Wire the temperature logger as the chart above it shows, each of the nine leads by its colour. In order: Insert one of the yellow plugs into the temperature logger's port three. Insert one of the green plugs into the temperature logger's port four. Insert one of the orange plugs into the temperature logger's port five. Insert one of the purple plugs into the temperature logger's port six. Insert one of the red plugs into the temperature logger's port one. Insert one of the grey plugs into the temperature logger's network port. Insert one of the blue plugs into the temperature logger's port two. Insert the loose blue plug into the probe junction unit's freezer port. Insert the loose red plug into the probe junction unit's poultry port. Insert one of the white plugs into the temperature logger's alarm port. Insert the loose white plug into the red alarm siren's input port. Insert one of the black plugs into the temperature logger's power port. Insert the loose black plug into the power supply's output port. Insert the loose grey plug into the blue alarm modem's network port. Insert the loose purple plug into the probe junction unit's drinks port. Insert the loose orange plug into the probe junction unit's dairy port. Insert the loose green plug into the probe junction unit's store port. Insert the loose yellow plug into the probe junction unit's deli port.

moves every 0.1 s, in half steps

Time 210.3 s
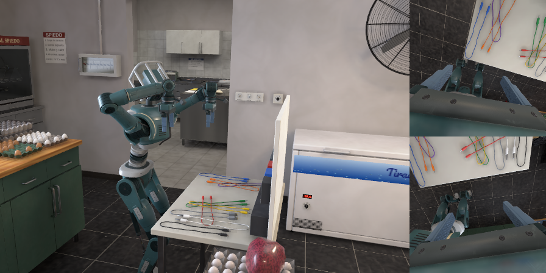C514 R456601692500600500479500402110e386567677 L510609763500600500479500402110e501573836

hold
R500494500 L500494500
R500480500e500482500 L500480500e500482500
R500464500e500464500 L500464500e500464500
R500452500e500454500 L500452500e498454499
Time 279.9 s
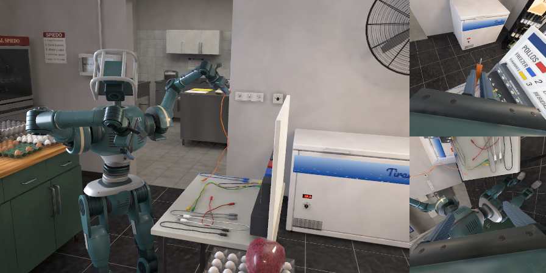C514 R436591583518563576481578440110e355567564 L534558749562563547560500420011e457558774

L506444487510524485500
L503446488510520485500
L502446489507520485500
L503450492507518485500e509512504
L503452492507516485500e520518506
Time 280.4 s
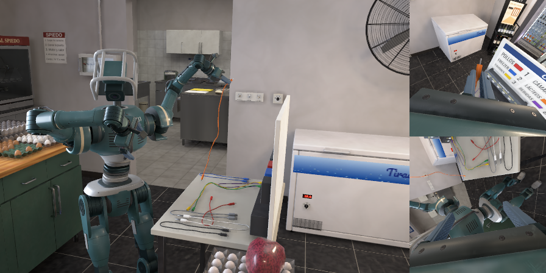C514 R436591583518563576481578440110e355567564 L535544746578550538544500410011e457560775

L501450491507516485500e517514504
L499440490506518483500e503506502
L497428491507520478500
L495410490510520473500e512504500
L493402488510518470500e524502496
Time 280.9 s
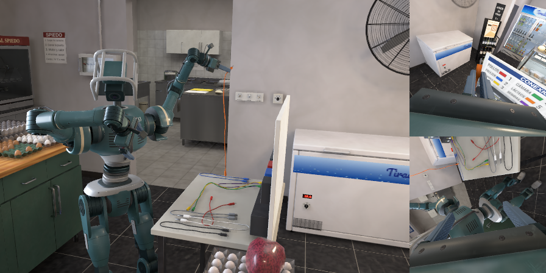C514 R436591583518563576481578440110e355567564 L534526744591532527529500404011e460562775

L495418492507512474500
L495440497505504482500
L496468500504500491500
L498490499
hold
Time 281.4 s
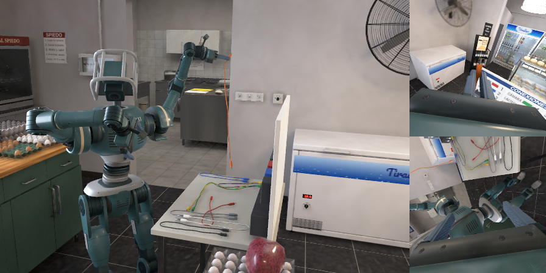C514 R436591583518563576481578440110e355567564 L533513743595518524524501403011e461560774

hold
hold
hold
hold
hold
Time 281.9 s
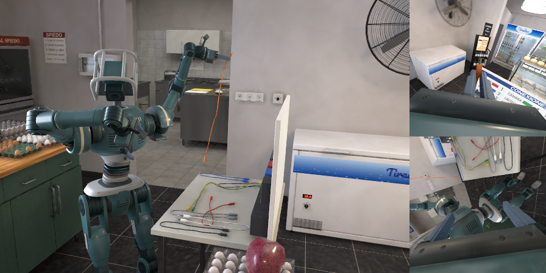C514 R436591583518563576481578440110e355567564 L533513743595518524524501403011e461560774

hold
hold
hold
hold
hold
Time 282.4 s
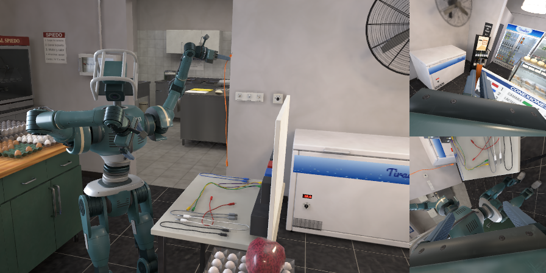C514 R436591583518563576481578440110e355567564 L533513743595518524524501403011e461560774

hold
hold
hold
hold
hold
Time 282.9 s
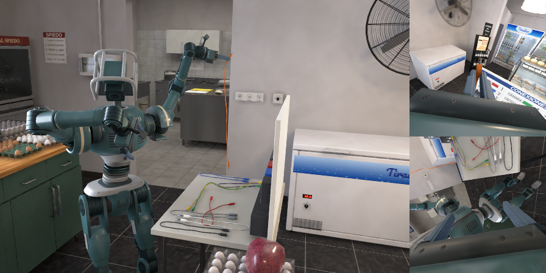C514 R436591583518563576481578440110e355567564 L533513743595518524524501403011e461560774

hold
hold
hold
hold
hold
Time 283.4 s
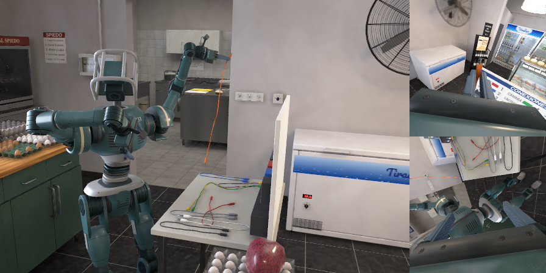C514 R436591583518563576481578440110e355567564 L533513743595518524524501403011e461560774

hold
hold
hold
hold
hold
